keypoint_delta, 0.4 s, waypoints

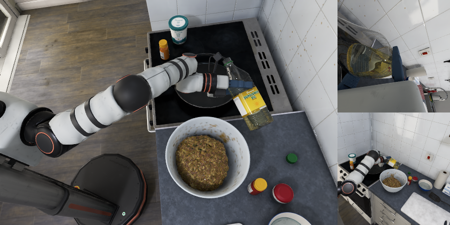R 208 664 436, 99 16 -3, 14 -95 -29, 75. Camera 860, -8 88 46, 100 9 0

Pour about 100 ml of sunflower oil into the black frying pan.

R498510505510476476493476512
